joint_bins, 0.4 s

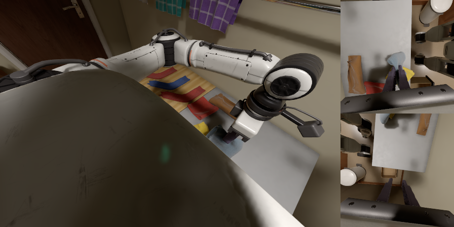R joints 107 59 -89 108 98 -98 -40, 452 -284 1032, 14 0 -99, 99 -1 14, 34. L joints 81 22 -78 110 85 -100 3, 379 44 917, 0 -1 -100, -99 -11 0, 10. Torso joints 340. Base. Head 50 55. Camera 116 55 1298, 37 44 -82, 77 -64 0

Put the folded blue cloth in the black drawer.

128 128 128 128 128 128 128 68 123 173 135 156 131 126 139 11 128 128 128 128 128 128
